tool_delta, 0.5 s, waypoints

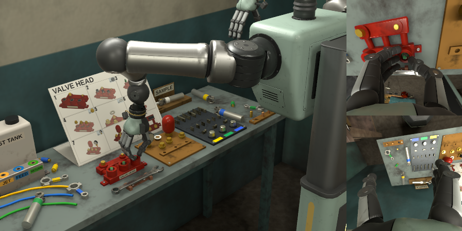R 286 477 1760, 0 100 0, -77 0 -64, 126, tips 0 -75 145, 23 74 147, 0 74 147, -23 74 147. L -160 816 1388, -11 99 -6, 86 12 50, 18, tips 0 17 144, 23 -15 146, 0 -18 146, -23 -15 146. Base. Camera 873, -1 43 90, 100 3 0

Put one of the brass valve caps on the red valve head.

R500500500 L501503490500499496502t500503501i500498501m500499500r500498501 B500500500
